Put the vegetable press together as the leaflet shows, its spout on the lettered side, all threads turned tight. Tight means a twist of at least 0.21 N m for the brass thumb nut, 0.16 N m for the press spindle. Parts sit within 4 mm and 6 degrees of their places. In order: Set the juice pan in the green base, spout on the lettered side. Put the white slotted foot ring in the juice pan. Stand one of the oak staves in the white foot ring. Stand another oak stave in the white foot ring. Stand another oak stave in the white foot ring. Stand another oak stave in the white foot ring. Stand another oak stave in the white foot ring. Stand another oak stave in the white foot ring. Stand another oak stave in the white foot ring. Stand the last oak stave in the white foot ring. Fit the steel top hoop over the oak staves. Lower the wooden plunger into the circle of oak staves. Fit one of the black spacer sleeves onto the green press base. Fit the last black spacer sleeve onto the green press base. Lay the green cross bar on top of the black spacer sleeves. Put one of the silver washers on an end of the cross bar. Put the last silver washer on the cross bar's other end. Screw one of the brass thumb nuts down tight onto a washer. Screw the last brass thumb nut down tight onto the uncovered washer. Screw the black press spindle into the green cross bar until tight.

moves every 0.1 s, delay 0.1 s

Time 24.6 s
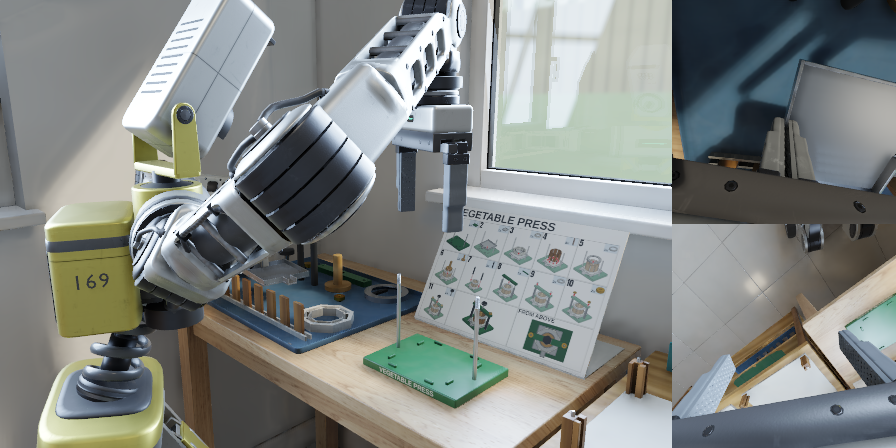C513 R526535411500600500471500596110e493514356 L449613623500600501554501416003e389548583

L533477466499512500500
L533479465499512500500
L533481464499513500500
L534482464500513499500
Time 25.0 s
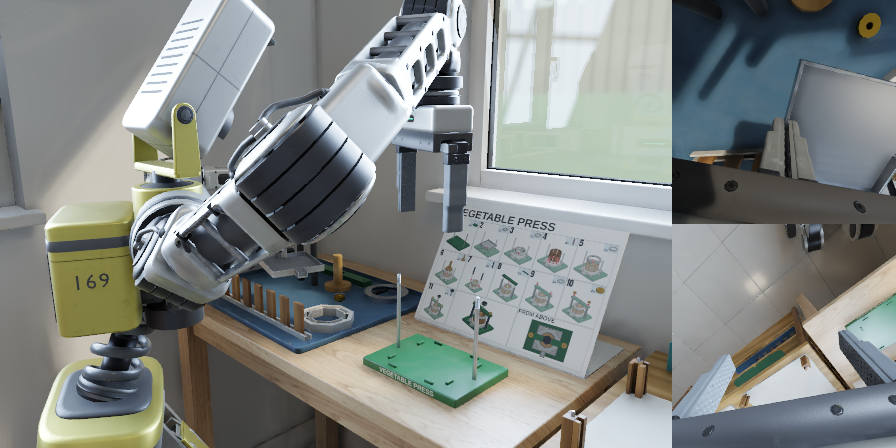C513 R526535411500600500471500596110e493514356 L464603608500600500538501407003e394547585

L535482464500513499500
L535483464499513500500
L534485464499513500500
L534486463499514500500
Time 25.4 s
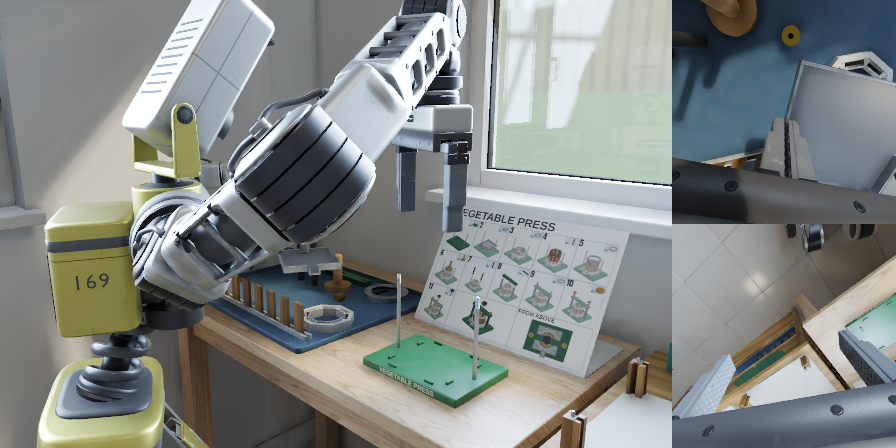C513 R526535411500600500471500596110e493514356 L480596593500600501518501402003e406547589

Re500499500 L535486463499514500500e538492502
L535487463499513500500e540490500
L535487464499513499500e541491497
L535488463499514500500
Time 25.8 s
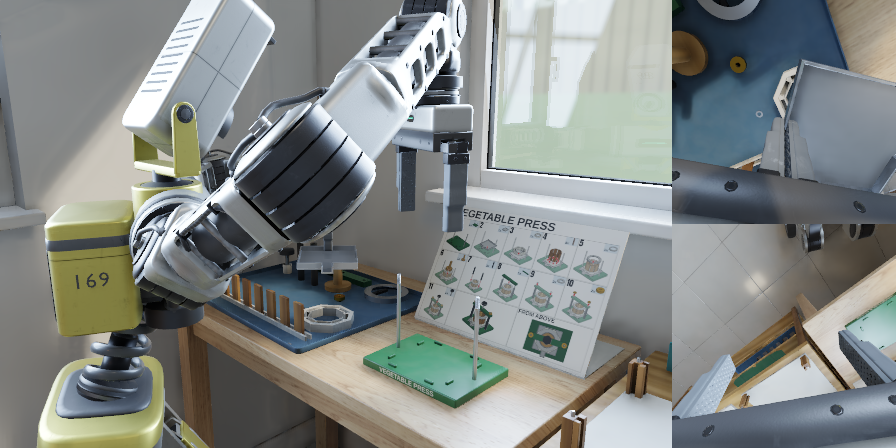C513 R526535411500600500471500596110e493514356 L496590577500600500497500400003e423544590

L535489463500514500500
L535489463500513499500
L535490463499513500500
L536491462499514500500
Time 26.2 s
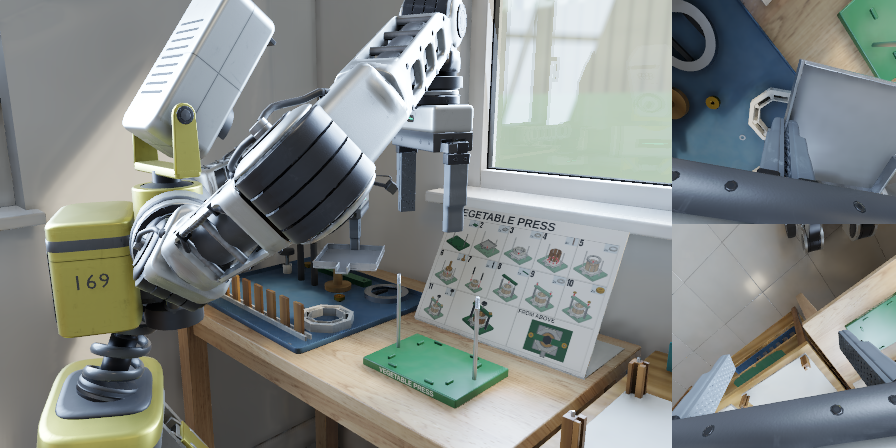C513 R526535411500600500471500596110e493514356 L512585561500600501476501403003e442541587

L536491462499514500500
L535492463500514499500
L535493463500514499500
L536494462499514500500
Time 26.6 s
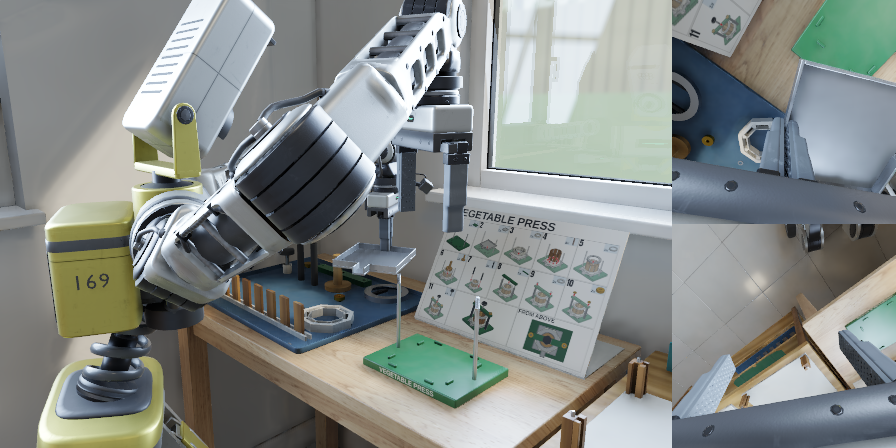C513 R526535411500600500471500596110e493514356 L528582544500600501455501410003e462538577

L536495462499514500500
L535498462500514499500
L535500463500513499500
L533503465500513500500
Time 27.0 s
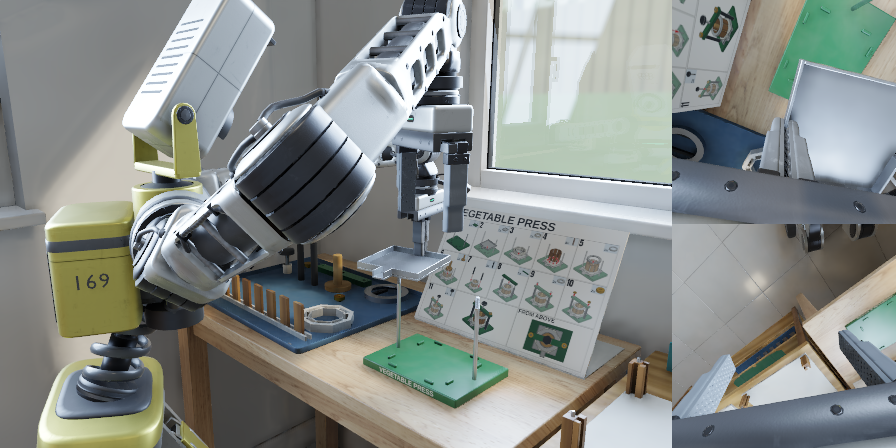C513 R526535411500600500471500596110e493514356 L544580528500600500437500422003e479537562

L530506469499512500500
L523511477499509499500
L515516485500505499500
L507523493500502500500
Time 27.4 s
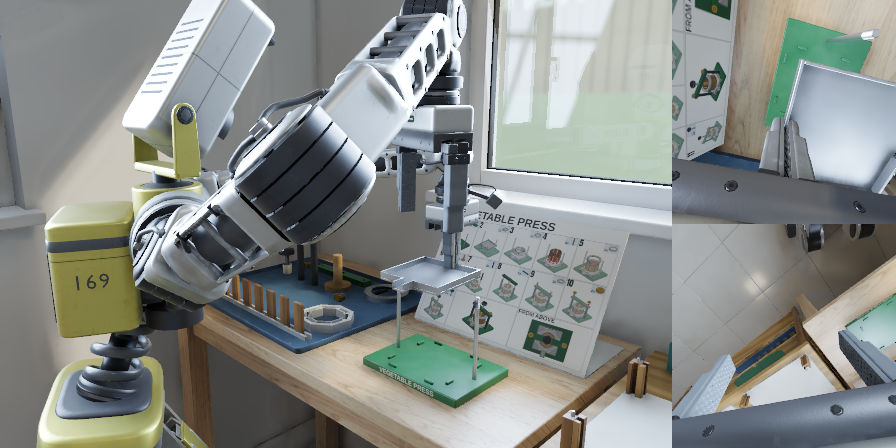C513 R526536411500600500471500596110e493514356 L556584515500600500426500433003e489537544

L503529498
L500538501
L499544501
L500543500
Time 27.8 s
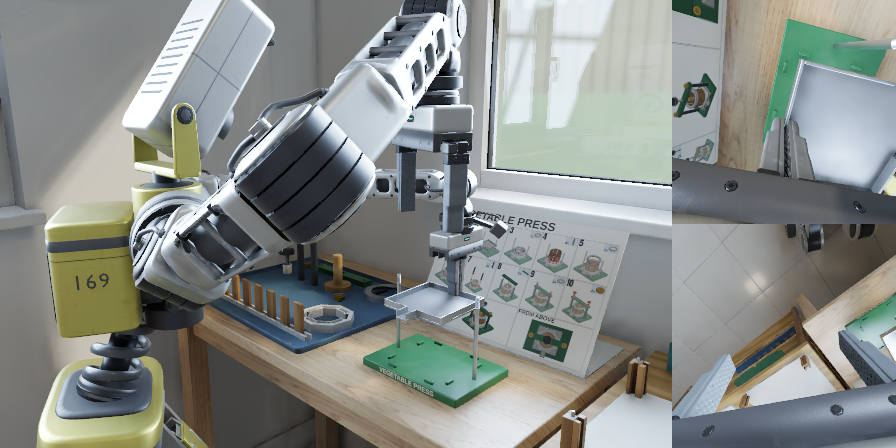C513 R526535411500600500471500596110e493514356 L558599514501600500425500434003e491544542

L500538500
L499530500
L499522500
L500511500
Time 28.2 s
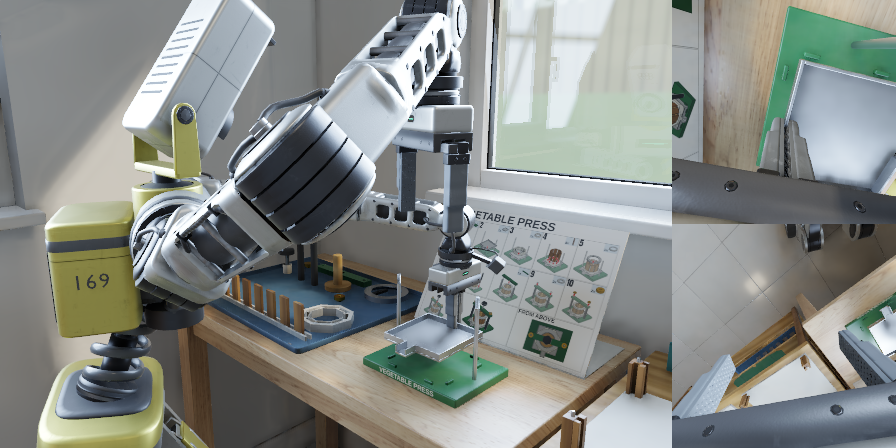C513 R526535411500600500471500596110e493514356 L558615514501600500425500434003e491553541

hold
hold
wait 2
L501507501
L502515501
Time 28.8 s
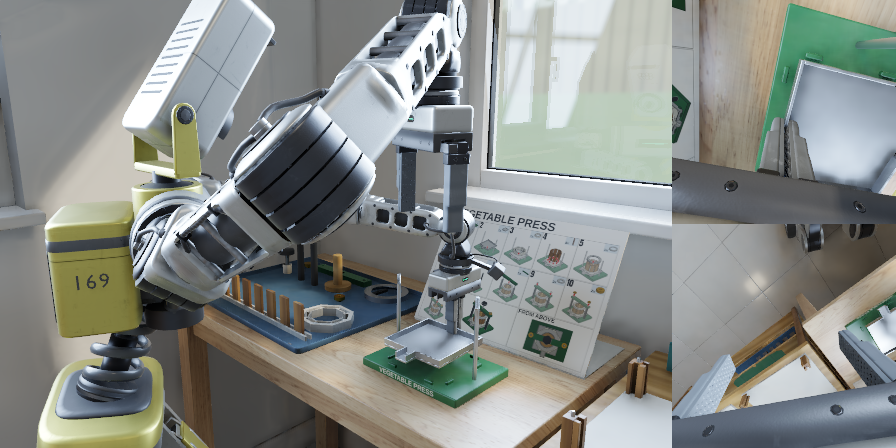C513 R526535411500600500471500596110e493514356 L558617514501600500425500434003e491554541

L502516501
L501513501
L500509500
L499506499
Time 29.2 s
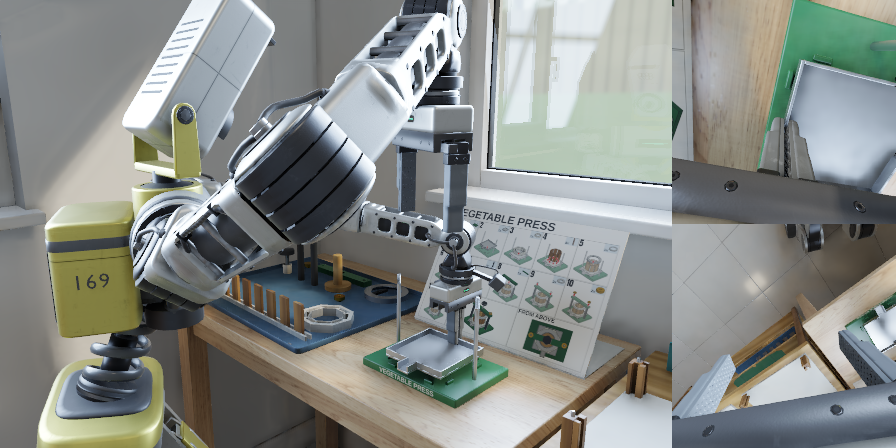C513 R526535411500600500471500596110e493514356 L558624515501600500425500434003e491558539

L499505500
L500505500
L500503500
hold
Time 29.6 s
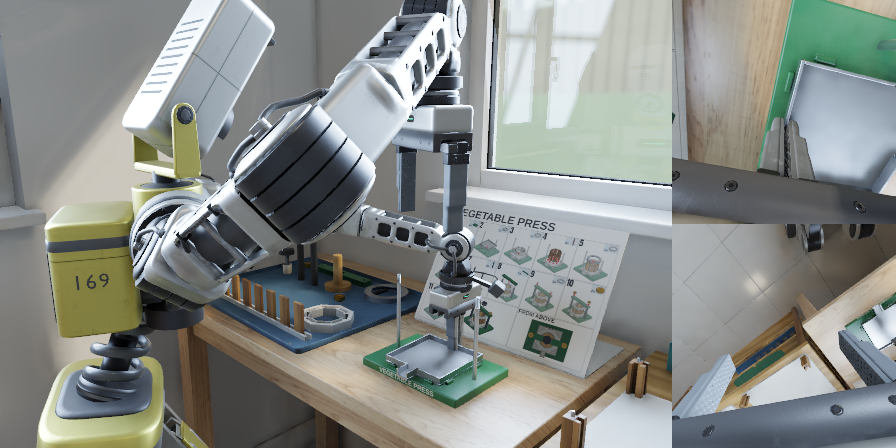C513 R526535411500600500471500596110e493514356 L558626515500600500425500434003e491559538

hold
L500500500500500500533
hold
hold
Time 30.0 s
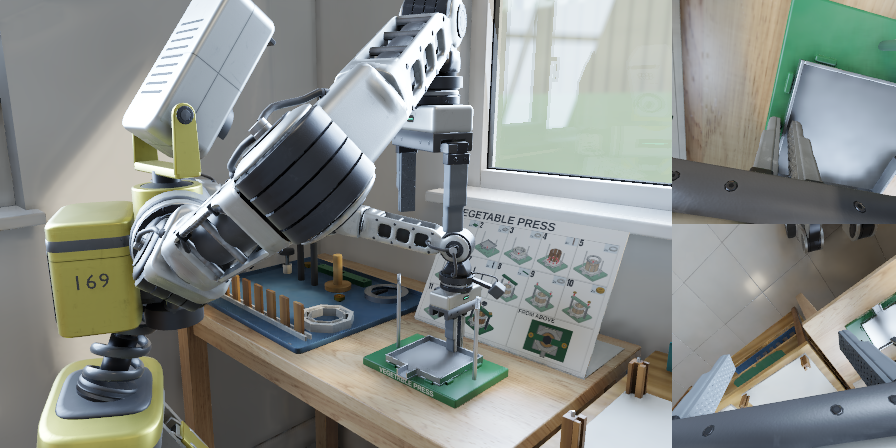C513 R526535411500600500471500596110e493514356 L558627515500600500425500434026e491559538

hold
L500498500
L500487500
L500473500
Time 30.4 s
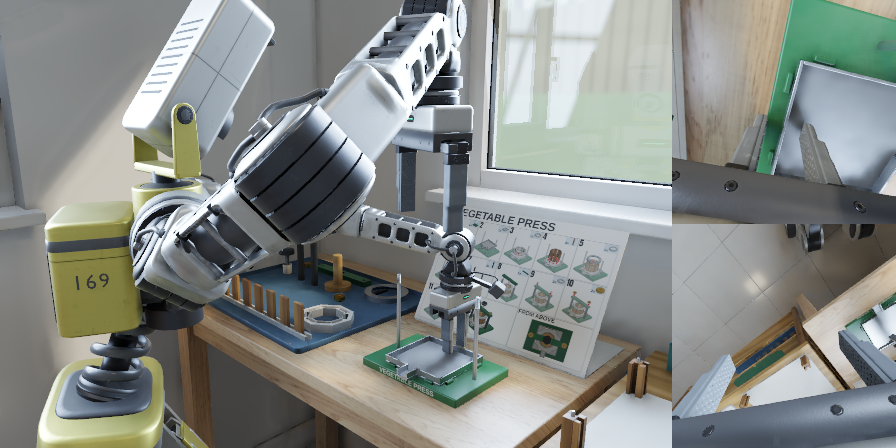C513 R526535411500600500471500596110e493514356 L558626515500600500425500434036e491559538

L499460501
L497453501
L493450504500498500500
L487450507500496500500
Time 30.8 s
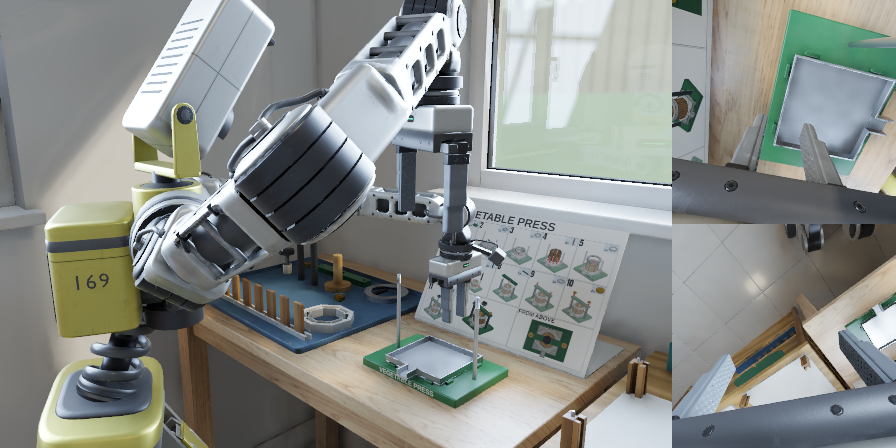C513 R526535411500600500471500596110e493514356 L557607515501600500425500434036e491551542

L479454513500494501500e488474526
L472460517500492501500e482477532
L464470521500490501500e476484538
L458481525500488501500
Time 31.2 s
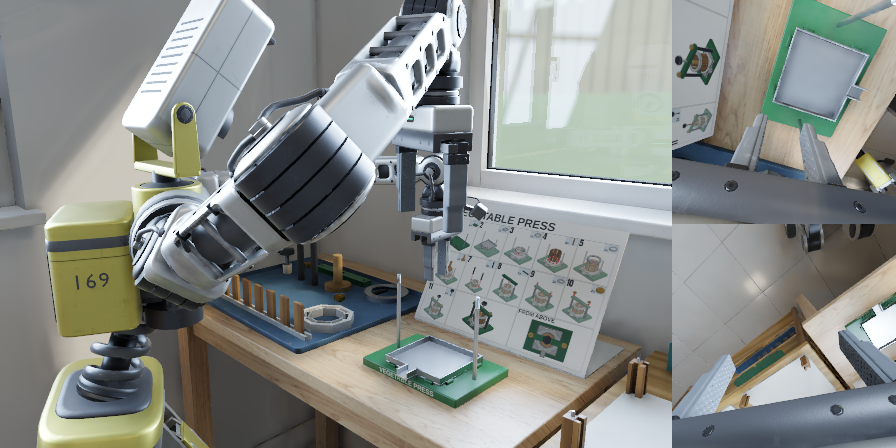C513 R526536411500600500471500596110e493514356 L547588521501600500433501426036e485540553

L456492527500487500500
L454501527499487501500
L454508527499487501500
L455514527500487501500
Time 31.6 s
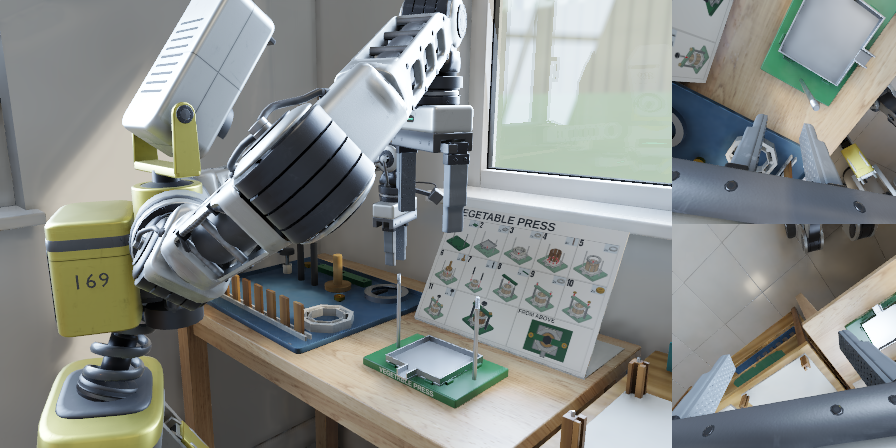C513 R526535411500600500471500596110e493514356 L527585532501600500448500414036e470538571

L456520526500488501500
L457524525500488501500
L459527524500488501500
L461530523500489501500
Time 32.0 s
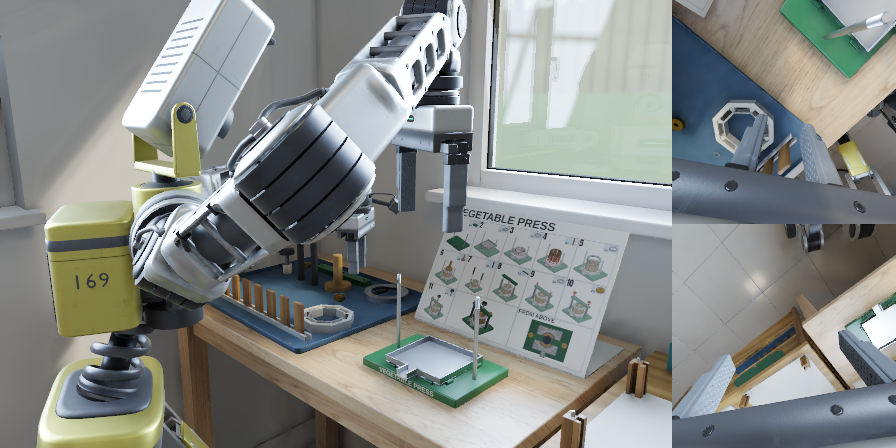C513 R526535411500600500471500596110e493514356 L508594543501600500465501406036e451542584

L464534521500490501500
L467537518500491501500
L476538514500493500500
L485537509500496500500
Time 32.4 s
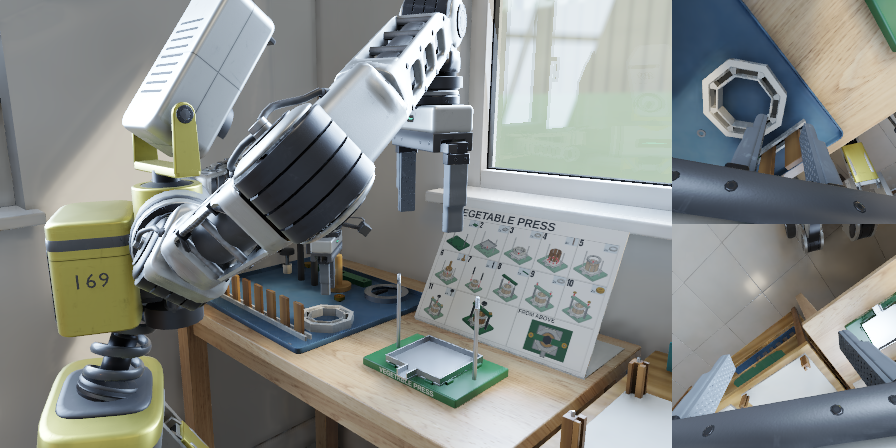C513 R526535411500600500471500596110e493514356 L492609552500600500480500402036e432548589

L492531505500498500500
L497524502
L500513500e502501500
Le503496500
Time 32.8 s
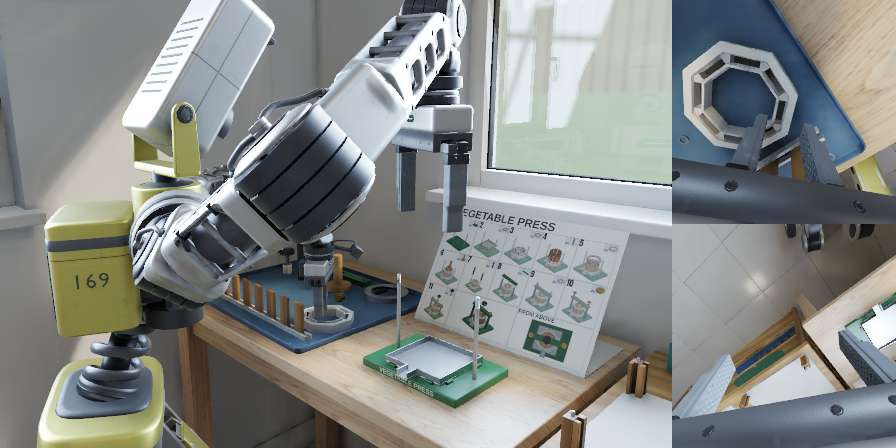C513 R526535411500600500471500596110e493514356 L489622554500600500482500402036e428552590

hold
hold
L501509501
L502517502
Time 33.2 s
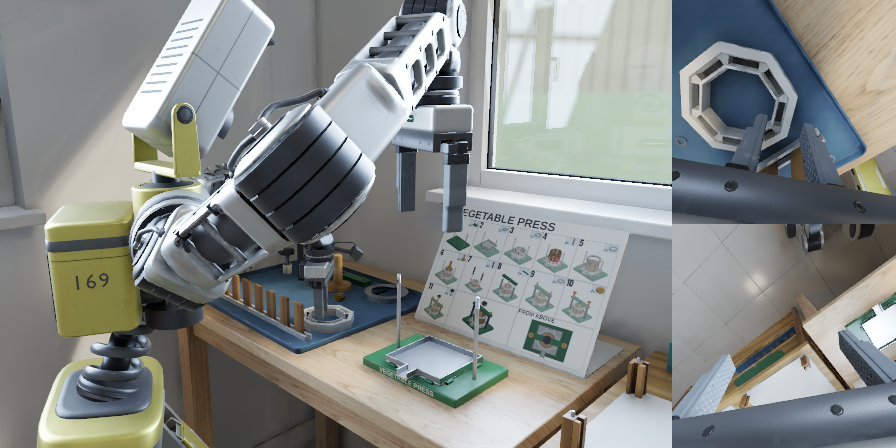C513 R526535411500600500471500596110e493514356 L489622554501600500482500402036e429551590

L501518501
L500516500500499500500
L500513500
L500509500500500500500
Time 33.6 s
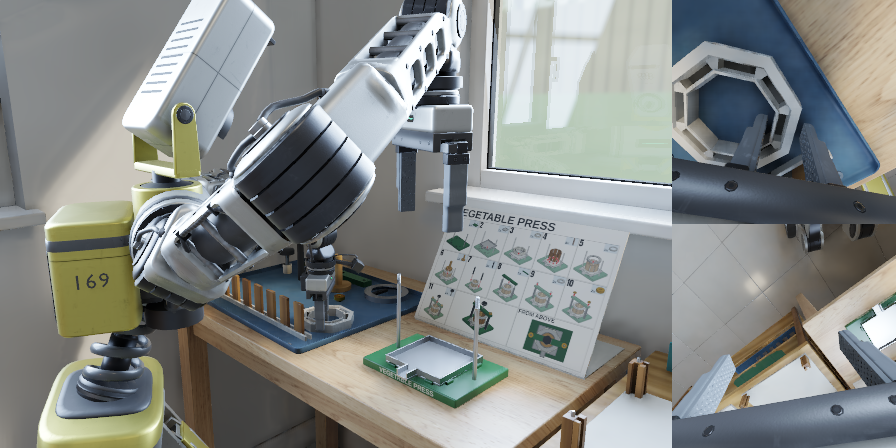C513 R526535411500600500471500596110e493514356 L490630554500600500483500401036e430553589

L500504500
L500501500
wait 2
L500500500500500500464
hold
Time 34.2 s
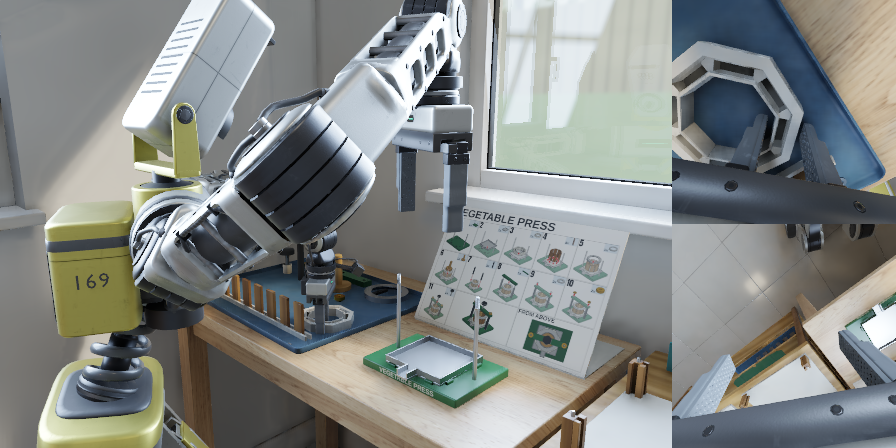C513 R526535411500600500471500596110e493514356 L490632554500600500483500401036e431554589

hold
hold
L500493500
L500480500
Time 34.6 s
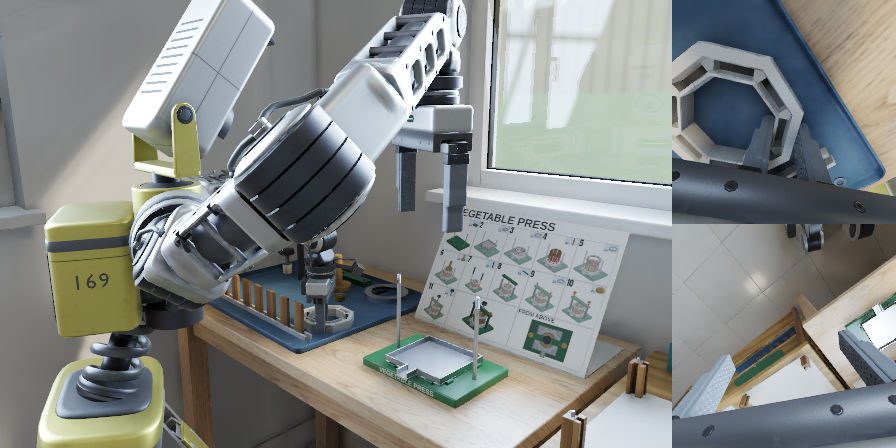C513 R526535411500600500471500596110e493514356 L490632554500600500483500401023e431554589

L502467498
L505458494
L510455489500499500500
L514455483
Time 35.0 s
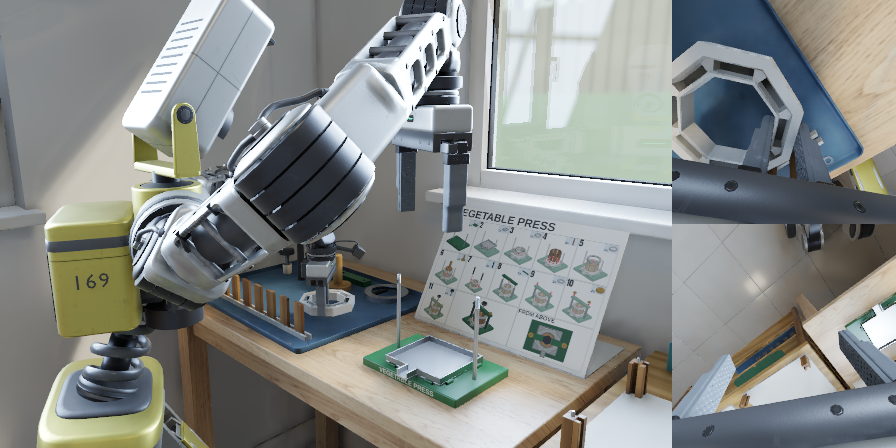C513 R526535411500600500471500596110e493514356 L491619553501600500483500401023e430551590

L518457478500499501500
L522461474
L525465471500499500500e539485487
L527468469500498500500e539481484
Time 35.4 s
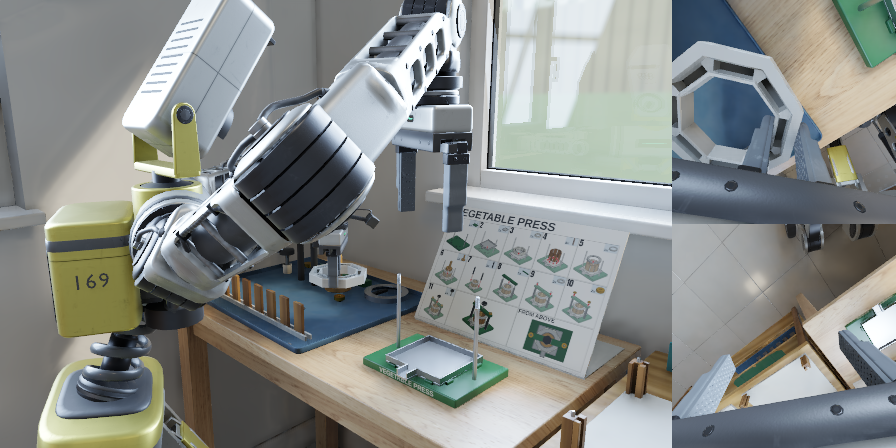C513 R526535411500600500471500596110e493514356 L499600544500600500484500401023e441546587

L528472467500498500500e540483480
L530475465500498499500
L531478463500498499500
L532482462
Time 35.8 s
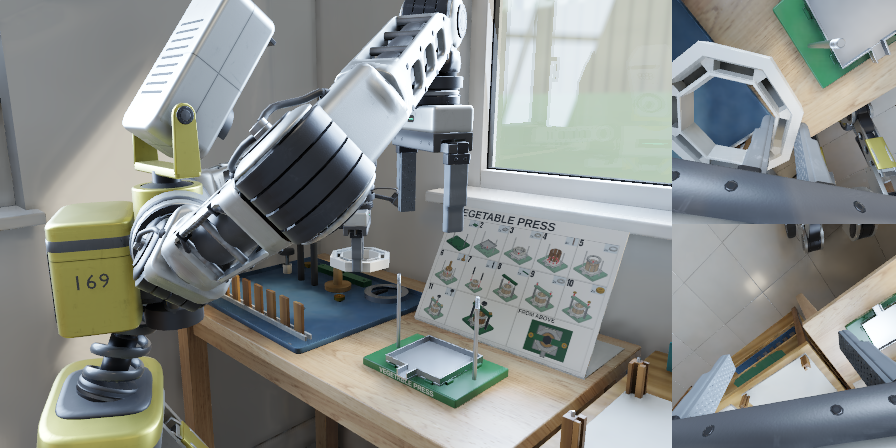C513 R526535411500600500471500596110e493514356 L512587529500600500487500401023e459538579

L532486462500499500500
L533490461500498500500
L533494461500498499500
L533499461500498499500
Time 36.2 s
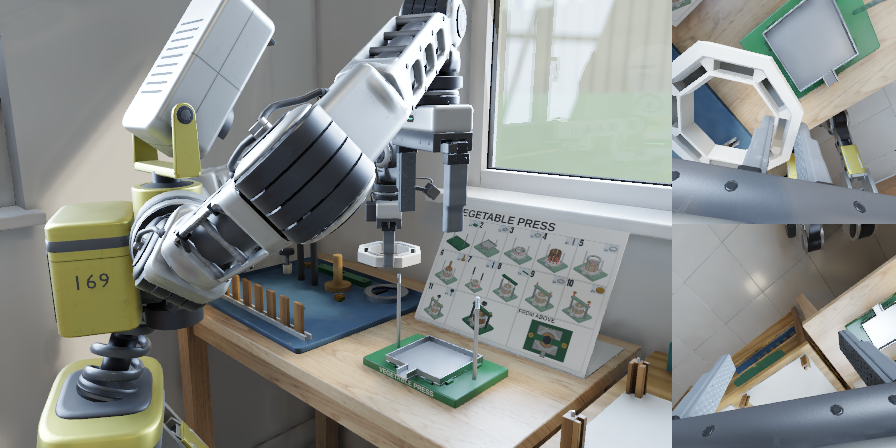C513 R526535411500600500471500596110e493514356 L526580512499600500490500401023e477534564

L532507463500498499500
L530517466500498499500
L524526474
L515534484
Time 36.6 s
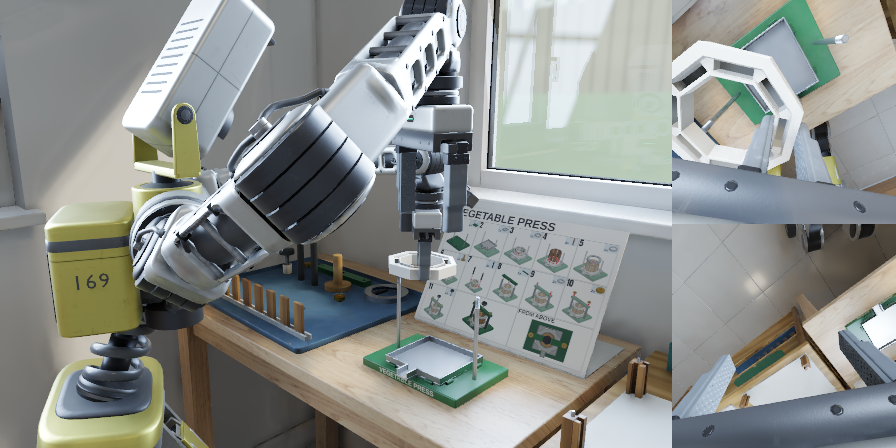C513 R526535411500600500471500596110e493514356 L541583496499600500493500400023e488535545

L508541492500499499500
L503548498
L501549500
L500544501
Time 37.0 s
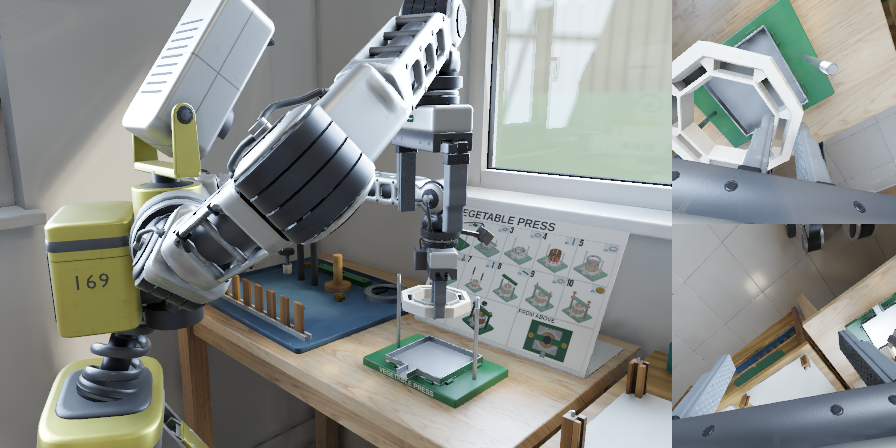C513 R526535411500600500471500596110e493514356 L545601491500600500494500400023e491544540

L500536500
L500527500
L500517500
hold
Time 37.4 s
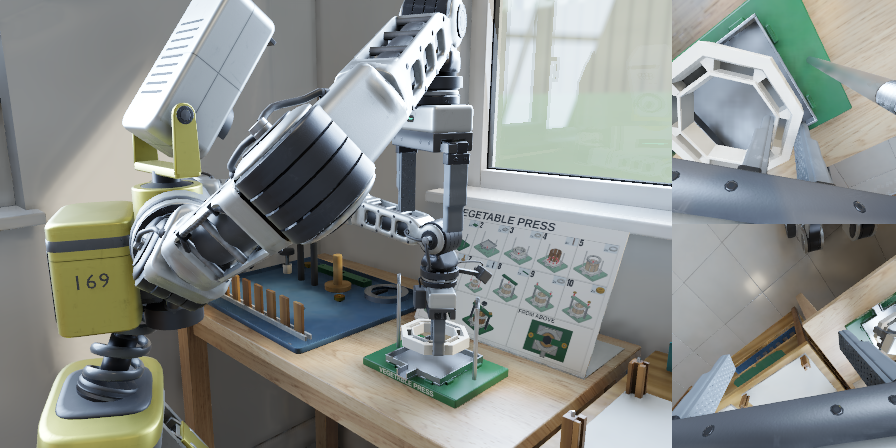C513 R526535411500600500471500596110e493514356 L545617491500600500494500400023e491553539

hold
hold
hold
L500506500
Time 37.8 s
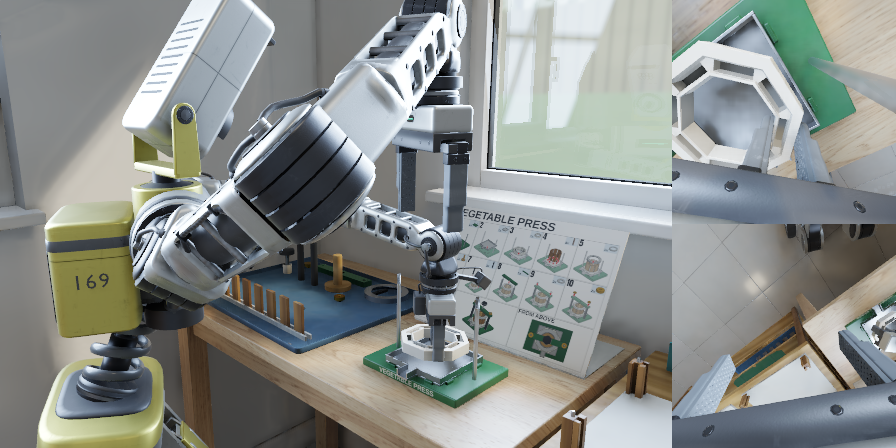C513 R526535411500600500471500596110e493514356 L545619491500600500494500400023e491554539

L500512500
L500512500500501500500
L501508500
L501506500
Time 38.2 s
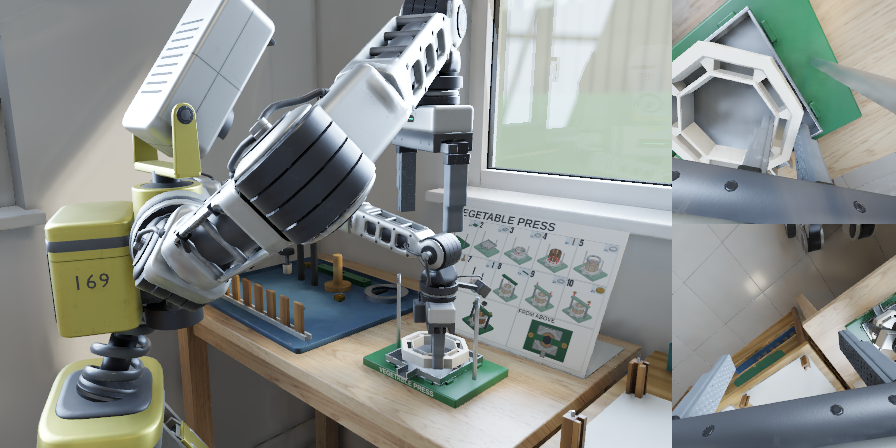C513 R526535411500600500471500596110e493514356 L545623491500600500493500400023e491556538

L500506500
L499507500
L500506500
L500503500
